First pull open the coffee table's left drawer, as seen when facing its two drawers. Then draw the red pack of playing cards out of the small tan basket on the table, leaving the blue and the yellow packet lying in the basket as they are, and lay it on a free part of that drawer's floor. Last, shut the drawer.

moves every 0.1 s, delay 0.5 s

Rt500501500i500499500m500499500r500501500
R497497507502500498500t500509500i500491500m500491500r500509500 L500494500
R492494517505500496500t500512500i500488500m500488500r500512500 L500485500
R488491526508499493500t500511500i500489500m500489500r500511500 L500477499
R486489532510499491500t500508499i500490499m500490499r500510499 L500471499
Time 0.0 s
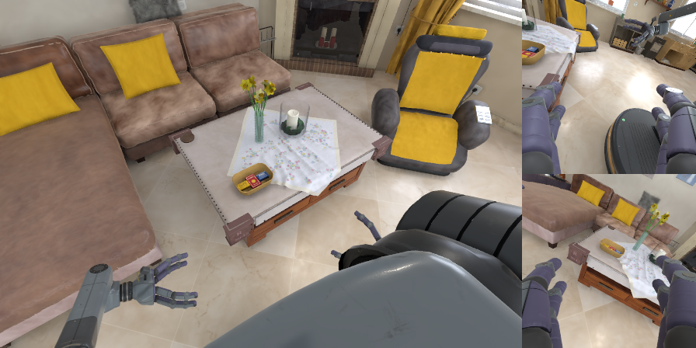C551 R583720349435532568556460573151t522413676i522587676m478587676r478413676e581627236 L432732313589534531541471414152t522588676i522412676m478412676r478588676e416631231

R484486537512499490500t500505500i500489500m500489500r500511500 L500467500
R482486540512499489500t500505500i500489500m500489500r500511500 L500463500
R482486542513499489500t500506500i500488500m500488500r500512500 L500461500
R482486541513500489500t500508500i500489500m500489500r500511500e491508516 L500460500
R482485541513500489500t500508500i500489500m500489500r500511500 L500460500
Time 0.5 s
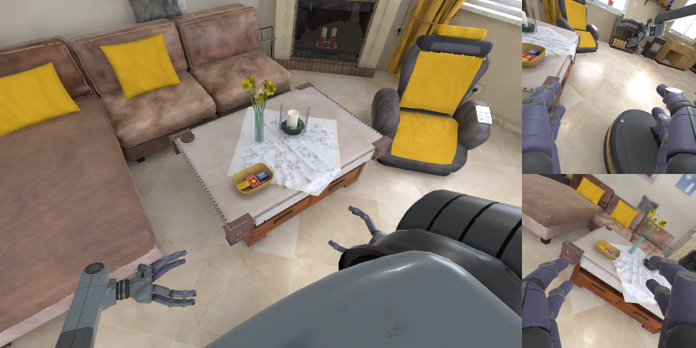C551 R579717358437531571552449569131t522425676i522575676m478575676r478425676e579629237 L432724313589535531541471414152t522588676i522412676m478412676r478588676e417634221

R483485541513499489500t500508500i500488500m500488500r500512500 L500460500
R482486542512499489500t500509500i500488500m500488500r500512500 L499460500
R482486541512500489500t500509500i500488500m500488500r500512500 L499460501
R482485541513500489500t500509500i500488500m500488500r500512500 L500460501
R482486541513499489500t500509500i500488500m500488500r500512500 L500460500
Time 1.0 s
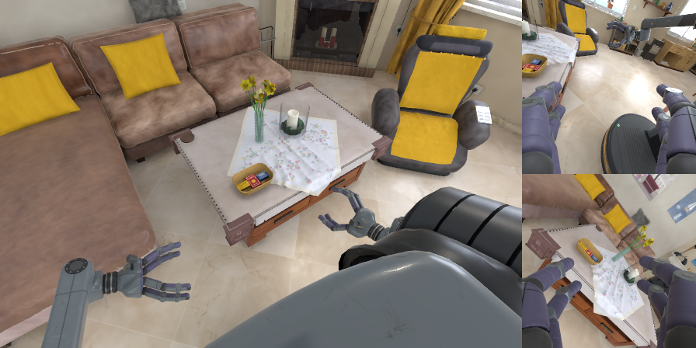C551 R570709381441526577537425554104t522435676i522558676m478558676r478442676e574633244 L432703313588535531542471414152t522588676i522412676m478412676r478588676e418637205

R483486541512499489500t500511500i500488500m500488500r500512500 L500462500
R483486540512500489500t500512500i500488500m500488500r500512500e492503528 L500465500
R484487537511500490500t500512500i500488500m500488500r500512500 L500469500
R486489532510500491500t500512500i500494500m500494500r500506500 L500472500
R489490527508500493500t500512500i500495500m500495500r500505500 L500477500
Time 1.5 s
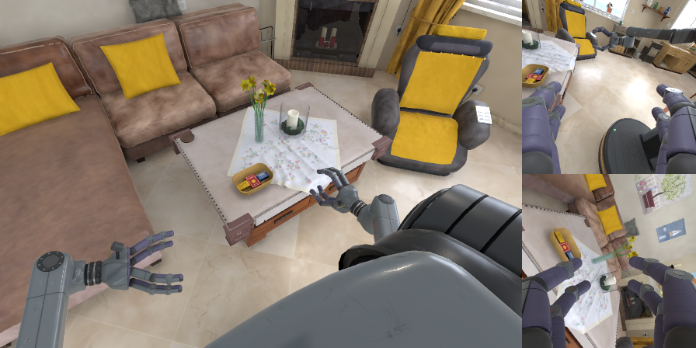C551 R561702402444519581520409535076t522447676i522543676m478543676r478457676e567638258 L432683313588535531542471414152t522588676i522412676m478412676r478588676e417636196

R491493522506500494500t500512500 L500481500
R494496514504500496500t500505498i500490497m500490497r500510497 L500487500
R497498505t500503500i500499500m500499500r500501500
R500499500t500502500
hold
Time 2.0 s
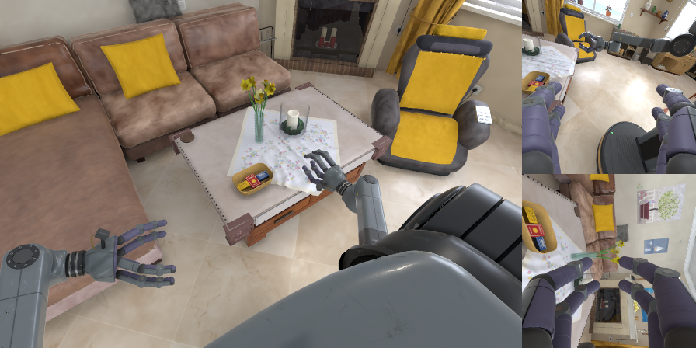C551 R551694425446510583500401512040t522466676i522526676m478526676r478474676e562639274 L432663313588535531542471414152t522588676i522412676m478412676r478588676e415635193

hold
hold
hold
R500502500 L500502500
R500505500e502505500 L500505500e498504499
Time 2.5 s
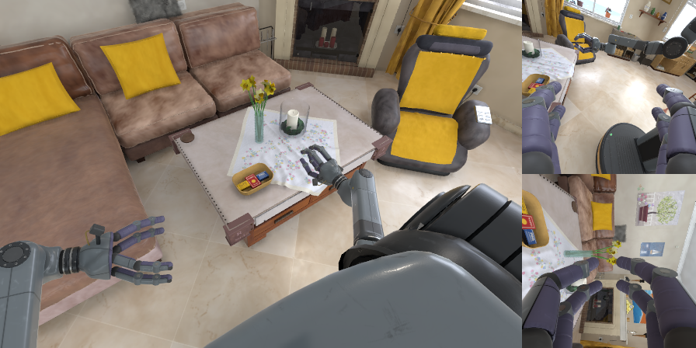C551 R549692430446509584495400507028t522475676i522522676m478522676r478478676e560639280 L432659313589535531541471414152t522588676i522412676m478412676r478588676e415635192

R500508500e502509500 L500508500e498509499
R500511499e501513499 L500511500e500512499
R500513500e500515500 L500514500e500515500
R500517500e500518500 L500517500e500518500
R500520500e500520501 L500520500e500520500
R500523500e500520502 L500523500e500520500
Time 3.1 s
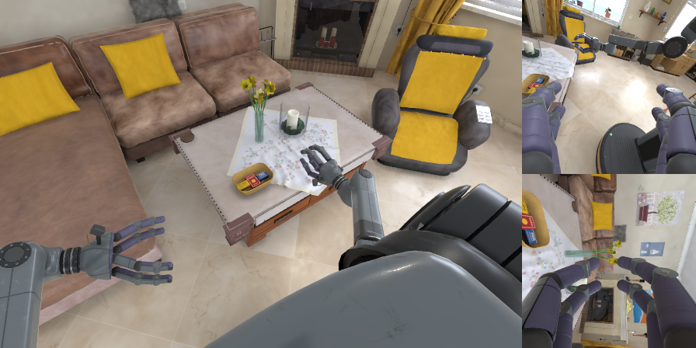C551 R549692430446509584495400507028t522476676i522523676m478523676r478477676e560638280 L432659313589534531541471414152t522588676i522412676m478412676r478588676e414634193

R500525500e499519504 L500525500e501520500
R500522500e499519503 L500522500e500520500
R500520500e500520501 L500520500e500520500
R500519500e500520500 L500519499e500520500
R500519500e500520500 L500519499e500520500
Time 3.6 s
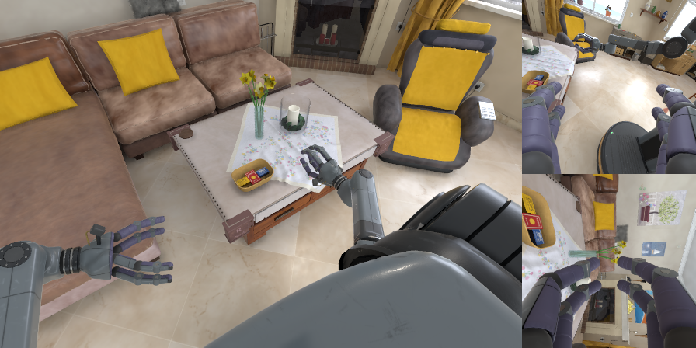C551 R549692429446509584495400507028t522476676i522523676m478523676r478477676e560638280 L432659313589534531541471414152t522588676i522412676m478412676r478588676e414633193

R500519500e500520500 L500519500e500520500
R500520499e500520500 L500520500e500520500
R500519499e500520500 L500519500e500520500
R500520500e500520501 L500520500e500520500
R500519500e501520501 L500519500e499520500
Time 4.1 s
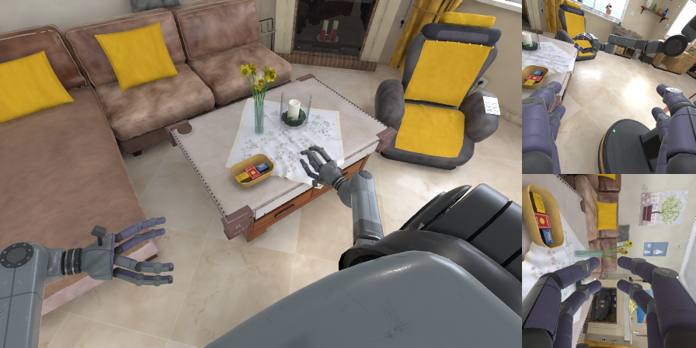C551 R549694430446509584495400507028t522476676i522523676m478523676r478477676e560638281 L432660313589534531541471414152t522588676i522412676m478412676r478588676e415634193

R500518500e501520500 L500519500e499520500
R500520500e500520501 L500520500e500520500
R500520500e500520501 L500520500e500520500
R500519500e500520500 L500519500e500520500
R500519500e500520500 L500519500e500520500
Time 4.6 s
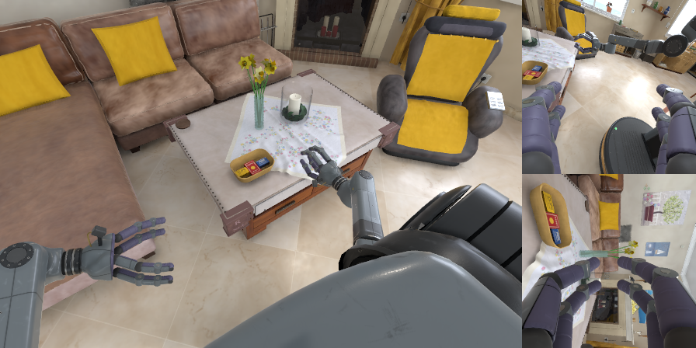C551 R549694430446509584495400507028t522476676i522523676m478523676r478477676e560638281 L432661313589534531541471414152t522588676i522412676m478412676r478588676e415634193

R500519499e500520500 L500519500e500520500
R500519500e500520500 L500519500e500520500
R500521500e500520501 L500521500e500520500
R500521500e500520501 L500521500e500520500
R500519500e501520500 L500520500e500520500
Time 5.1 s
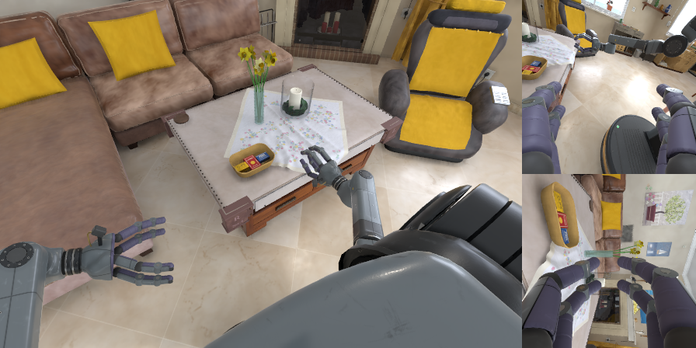C551 R549694430446509584495400507028t522476676i522523676m478523676r478477676e560638281 L432660313589534531541471414152t522588676i522412676m478412676r478588676e415633193

R500518500e501520500 L500518500e500520500
R500519500e500520500 L500518499e500520500
R500520500e500520501 L500520499e500520500
R500520500e500520500 L500520500e500520500
R500520500e500520500 L500521500e499520500
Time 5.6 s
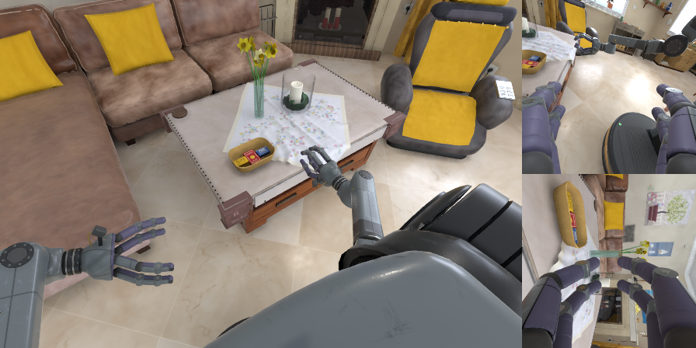C551 R549694430446509584495400507028t522476676i522523676m478523676r478477676e560638281 L432661313589534531541471414152t522588676i522412676m478412676r478588676e415633193

R500519499e500520500 L500519500e499520500
R500519499e500520500 L499519500e500520500
R500520500e500520501 L499520500e500520500
R500520500e500520501 L500520500e500520500
R500519500e500520500 L500519500e500520500
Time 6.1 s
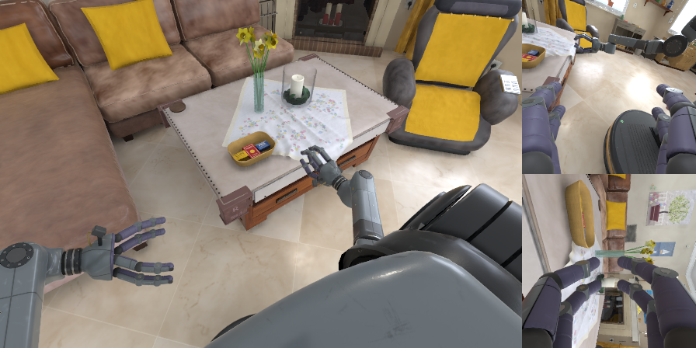C551 R549694430446509584495400507028t522476676i522523676m478523676r478477676e560637281 L432660313589534531541471414152t522588676i522412676m478412676r478588676e415633193

R500519500e500520500 L500519500e500520500
R500520500e500520501 L500520500e500520500
R500519500e500520500 L500520500e500520500
R500519500e501520500 L500520500e500520500
R500520500e501520500 L500519500e500520500
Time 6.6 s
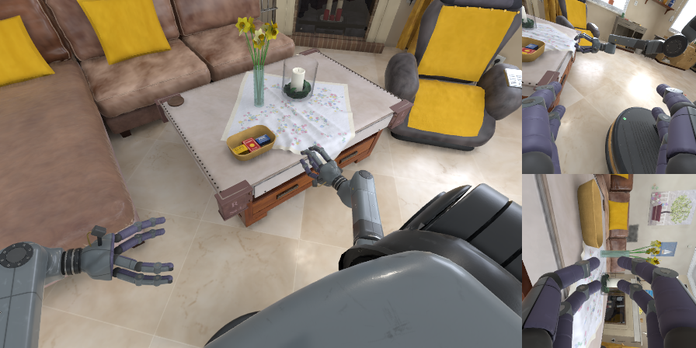C551 R549694429446509584495400507028t522476676i522523676m478523676r478477676e560638280 L432660313589534531541471414152t522588676i522412676m478412676r478588676e414633193

R500520500e500520501 L500520500e500520500
R500519500e500520500 L500519500e500520499
R500516500e501520498 L500516500e500520499
R500512499e501519497 L500512499e499518499
R500509499e500513498 L500509499e499513499
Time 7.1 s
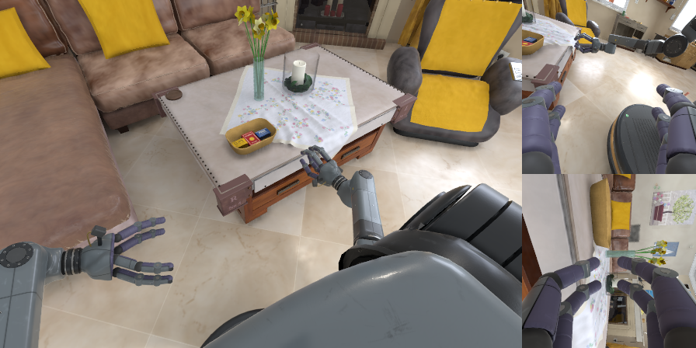C551 R549693430446509584495400507028t522476676i522523676m478523676r478477676e560639280 L432660313589534531541471414152t522588676i522412676m478412676r478588676e415635193

R500507500e500507500 L500507500e500507500
Re500503502 Le500503500
hold
hold
hold
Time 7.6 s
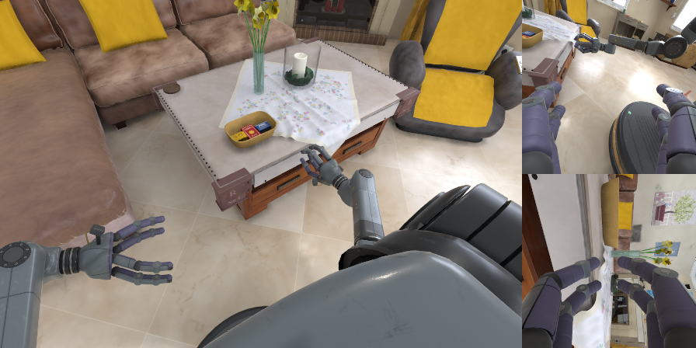C551 R549692429446509584495400507028t522476676i522523676m478523676r478477676e560638280 L432659313589534531541471414152t522588676i522412676m478412676r478588676e414634192

hold
R500502500 L500502500
R500505500e500505501 L500505500e500505500
R500509500e501510500 L500509500e500510500
R500513499e501514500 L500513500e500514500
R500516500e500517500 L500516500e500517500
R500520500e500520501 L500520500e500520500
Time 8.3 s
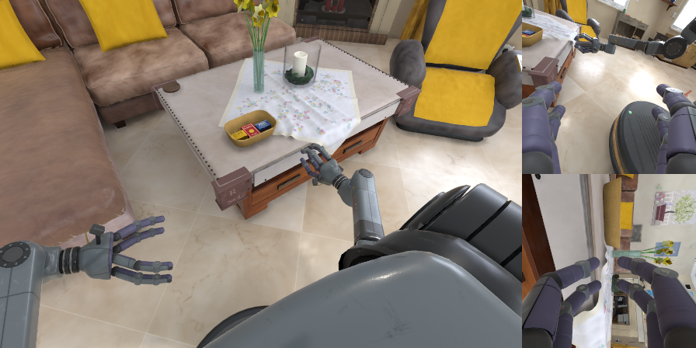C551 R549692430446509584495400507028t522476676i522523676m478523676r478477676e560639279 L432659313589534531541471414152t522588676i522412676m478412676r478588676e414634192

R500523500e499520502 L500523500e500521500
R500525500e499520504 L500525500e501520500
R500524500e499519503 L500524500e501520500
R500520500e500520501 L500521500e500520500
R500519500e500520500 L500519500e500520500
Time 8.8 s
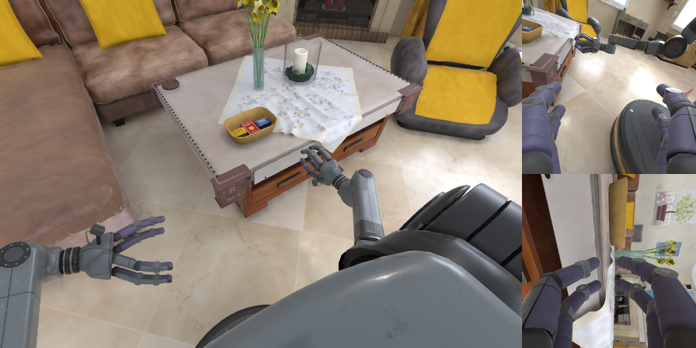C551 R549692430446509584495400507028t522476676i522523676m478523676r478477676e560639280 L432659313589534531541471414152t522588676i522412676m478412676r478588676e414635193

R500520499e500520500 L500519500e500520500
R500519499e500520500 L500519500e500520500
R500519500e500520500 L500520500e500520500
R500519500e501520500 L500519500e500520499
R500520500e501520501 L500520500e500520500
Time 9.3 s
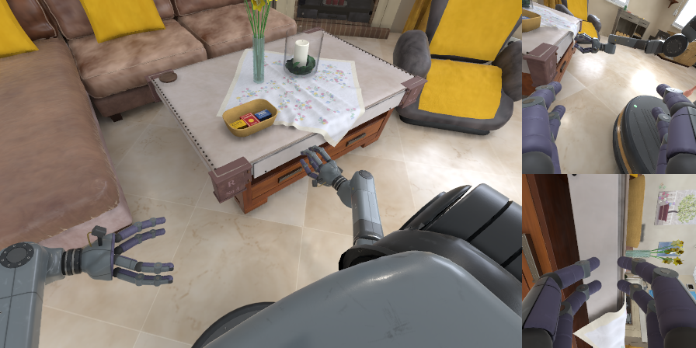C551 R549694430446509584495400507028t522476676i522523676m478523676r478477676e560640281 L432661313589534531541471414152t522588676i522412676m478412676r478588676e415636193

R500520500e500520501 L500520499e500520500
R500519500e500520500 L500519500e500520500
R500520500e500520501 L500520500e500520500
R500520500e500520501 L500520500e500520500
R500519500e500520500 L500519500e500520500
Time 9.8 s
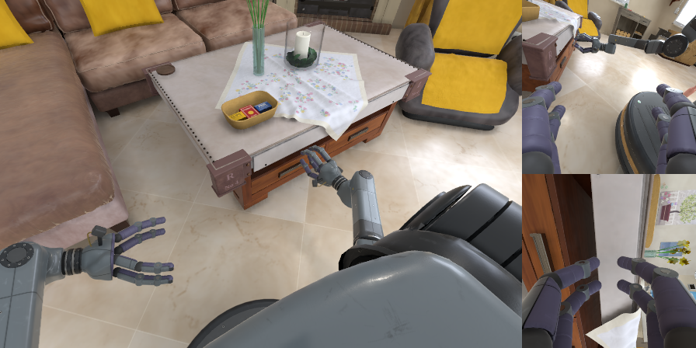C551 R549694430446509584495400507028t522476676i522523676m478523676r478477676e560640280 L432661313589534531541471414152t522588676i522412676m478412676r478588676e415636193

R500520500e500520500 L500519500e500520500
R500520500e500520500 L500519500e499520500
R500520500e500520500 L500520500e500520500
R500520500e500520501 L500521500e500520500
R500519500e500520500 L500520500e500520500
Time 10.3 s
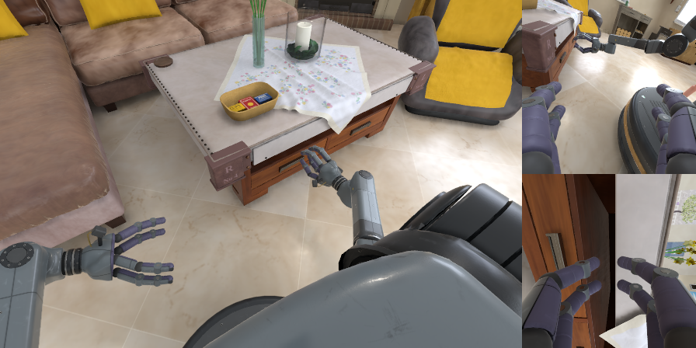C551 R549694430446509584495400507028t522476676i522523676m478523676r478477676e560639281 L432661313589534531541471414152t522588676i522412676m478412676r478588676e415635193

R500519500e500520500 L500520500e500520500
R500520499e500520500 L500519500e500520500
R500520500e500520500 L500520500e500520500
R500519500e500520500 L500519500e500520500
R500519500e500520500 L500520500e500520500
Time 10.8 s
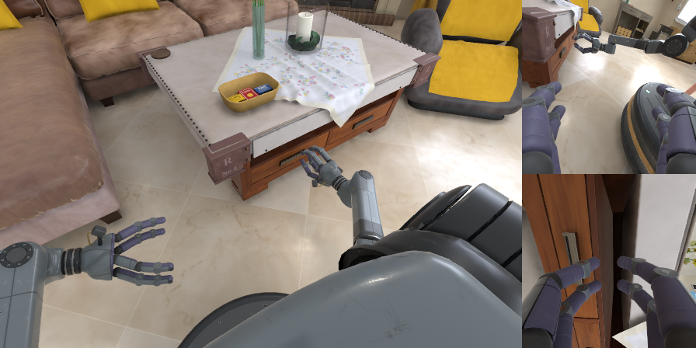C551 R549694430446509584495400507028t522476676i522523676m478523676r478477676e560640281 L432660313589534531541471414152t522588676i522412676m478412676r478588676e415636193

R500519500e501520500 L500519500e500520499
R500519500e501520500 L500519500e500520499
R500517500e501520499 L500517500e499520499
R500514500e501520497 L500514500e499520499
R500510500e501515498 L500510500e500514500
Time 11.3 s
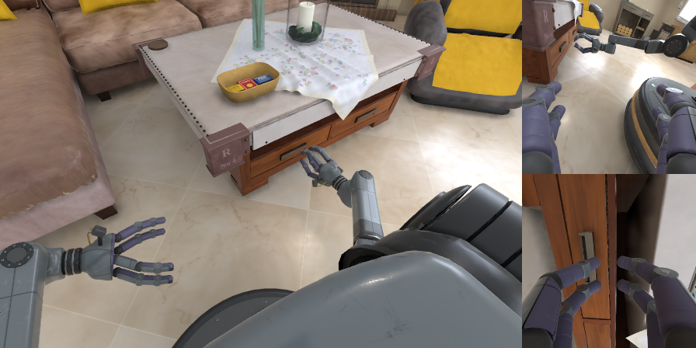C551 R549694430446509584495400507028t522476676i522523676m478523676r478477676e560639281 L432660313589534531541471414152t522588676i522412676m478412676r478588676e415635193

R500506500e500507500 L499506499e500507500
hold
L500501500
hold
hold
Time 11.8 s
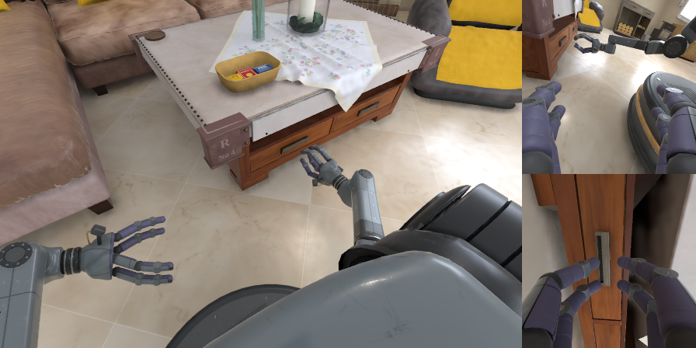C551 R549692430446509584495400507028t522476676i522523676m478523676r478477676e560639280 L432659313589534531541471414152t522588676i522412676m478412676r478588676e414635192

R496501507
R492502516
R490503522500499500500
R489503524
R488503524
R488502523
